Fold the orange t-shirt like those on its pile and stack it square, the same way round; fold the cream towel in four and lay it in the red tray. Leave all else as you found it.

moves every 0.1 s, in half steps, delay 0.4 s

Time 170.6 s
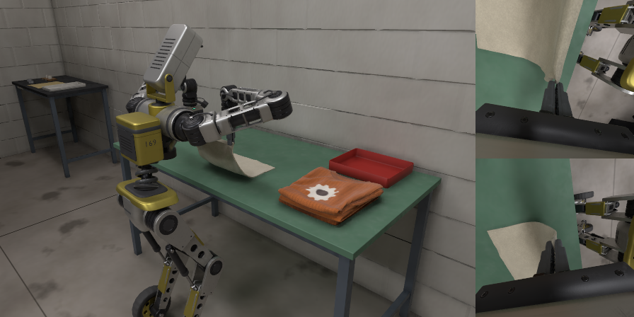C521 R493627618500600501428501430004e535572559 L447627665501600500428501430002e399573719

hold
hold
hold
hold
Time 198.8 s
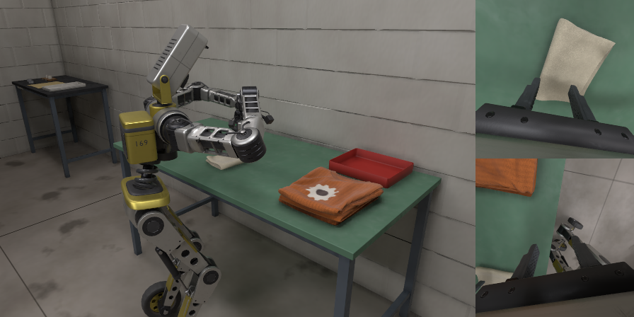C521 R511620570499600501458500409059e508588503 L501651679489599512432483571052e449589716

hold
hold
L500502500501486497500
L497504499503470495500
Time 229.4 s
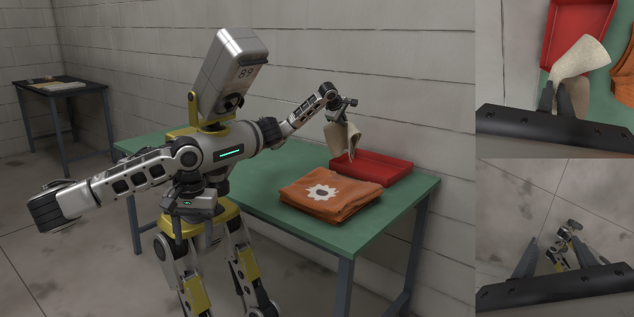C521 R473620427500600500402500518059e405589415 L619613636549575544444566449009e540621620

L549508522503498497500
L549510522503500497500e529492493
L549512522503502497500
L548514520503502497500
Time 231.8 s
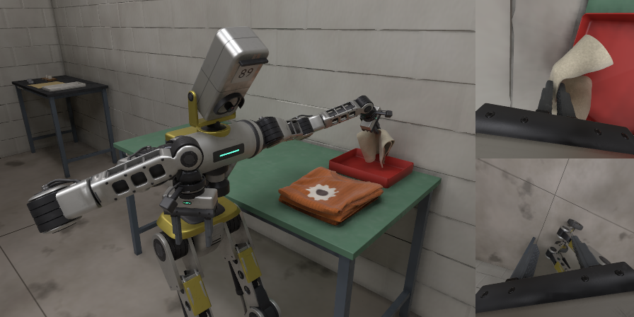C521 R473620427500600500402500518059e405589415 L663628655553570548449572453009e566610613

hold
hold
hold
hold
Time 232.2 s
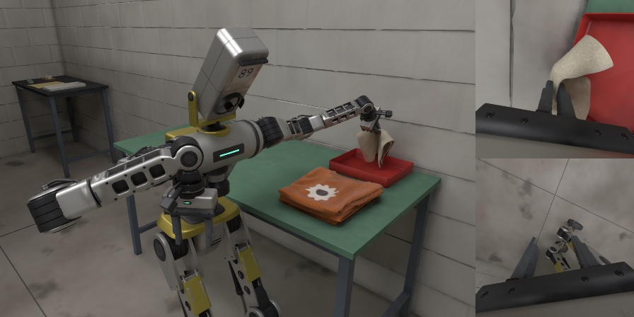C521 R473620427500600500402500518059e405589415 L663628655553570548449572453009e566610613

hold
hold
hold
hold
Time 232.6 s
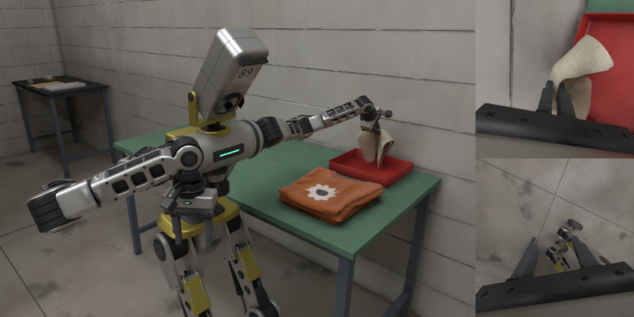C521 R473620427500600500402500518059e405589415 L663628655553570548449572453009e566610613

hold
hold
hold
hold
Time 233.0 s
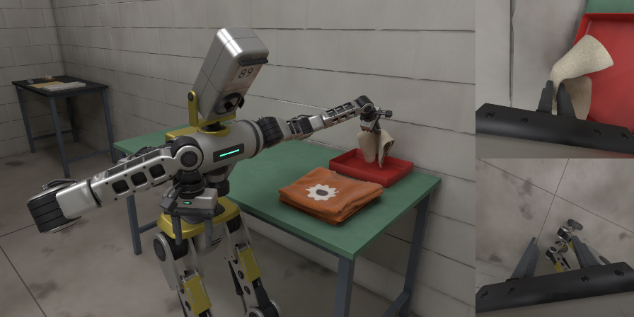C521 R473620427500600500402500518059e405589415 L663628655553570548449572453009e566610613

hold
hold
hold
hold
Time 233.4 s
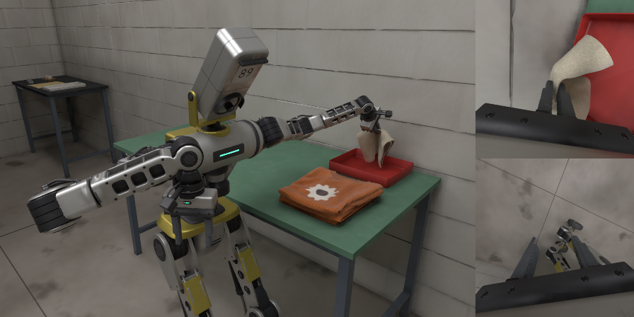C521 R473620427500600500402500518059e405589415 L663628655553570548449572453009e566610613

L508510506503500497500
L518520509
L518524509
L513522507
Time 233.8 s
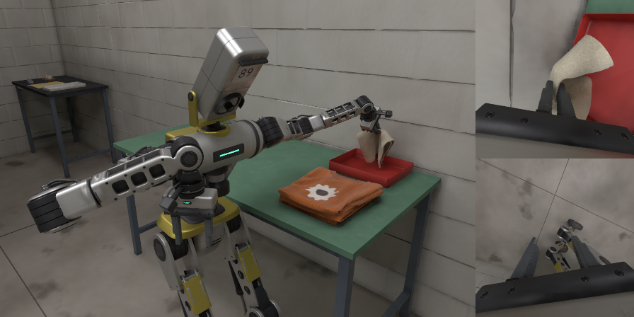C521 R473620427500600500402500518059e405589415 L663628655553570548449572453009e566610613

L505524503
L502526499
L497528497
L494528494500500500500
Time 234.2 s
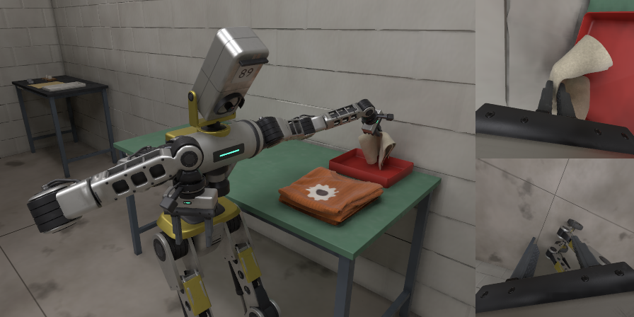C521 R473620427500600500402500518059e405589415 L666632657553569549449573453009e568609612

L488522489499502503500
L485518486497502503500
L482516483497500503500
L481514479499500503500e485518507
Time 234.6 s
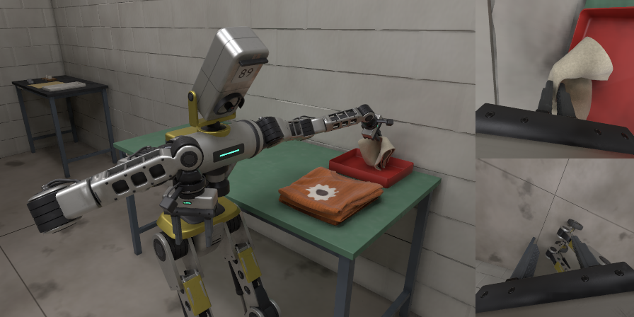C521 R473620427500600500402500518059e405589415 L666638656553569549449573453009e567610612

L479512479499500503500e483520505
L479512481499500503500
L479514481497500503500
L479514481
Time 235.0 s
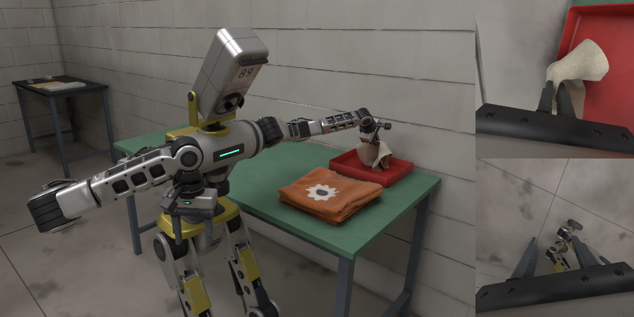C521 R473620427500600500402500518059e405589415 L662642653552571547448570452009e564613613

L482514483499502503500
L482516483497502505500
L484518482495500506500
L483520485495500506500
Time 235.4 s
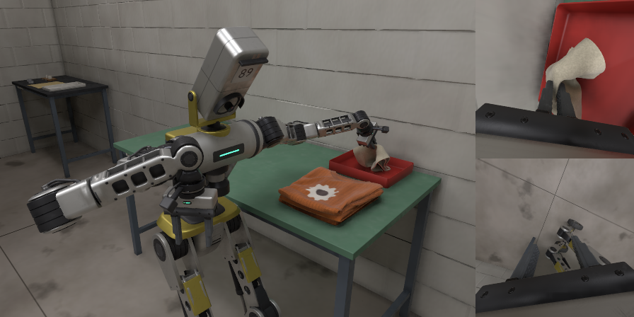C521 R473620427500600500402500518059e405589415 L658645649550573546447568450009e560616615

L483522485495500506500
L485522486494500506500
L485524486494502506500
L486526488494502508500
